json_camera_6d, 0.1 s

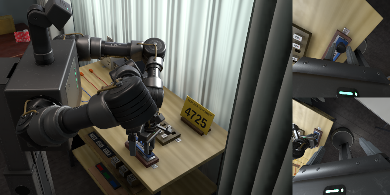R -32 153 1205, 0 81 59, -22 58 -79, 110. L 14 229 1524, 0 81 59, -57 48 -67, 34. Base. Camera 1164, 0 -81 -59
{"right": {"position": [-0.032, 0.153, 1.205], "rotation": [0.975, 0.132, -0.177, -0.221, 0.575, -0.788], "gripper": 0.110}, "left": {"position": [0.014, 0.229, 1.524], "rotation": [0.821, 0.337, -0.461, -0.571, 0.479, -0.667], "gripper": 0.034}, "base": [0.000, 0.000, 0.000]}

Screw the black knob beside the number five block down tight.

{"right": {"position": [-0.032, 0.153, 1.205], "rotation": [0.975, 0.132, -0.177, -0.221, 0.575, -0.788], "gripper": 0.110}, "left": {"position": [0.014, 0.230, 1.524], "rotation": [0.820, 0.338, -0.462, -0.572, 0.479, -0.666], "gripper": 0.023}, "base": [0.000, 0.000, 0.000]}
